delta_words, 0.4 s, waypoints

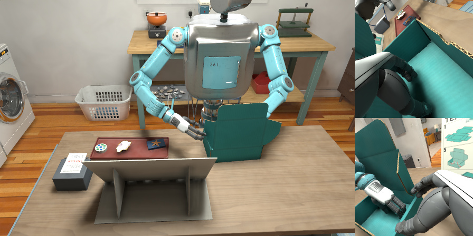R 98 684 894, 83 51 23, 26 0 -96, 69, tips 15 4 125, 22 87 126, 5 89 125. L 244 795 885, -1 100 0, 99 1 17, 62, tips 15 -6 124, 21 -82 125, 4 -83 125. Base. Camera 1592, 0 57 82, 100 0 0

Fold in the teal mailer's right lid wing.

R left 75 up 10 near 10 tipnear 6 ccw 11 tipleft 14 close 1t499499500i499502500m500500500 L right 20 up 60 away 10 tipaway 0 close 3t499496500i499498500m500499500 B500500500
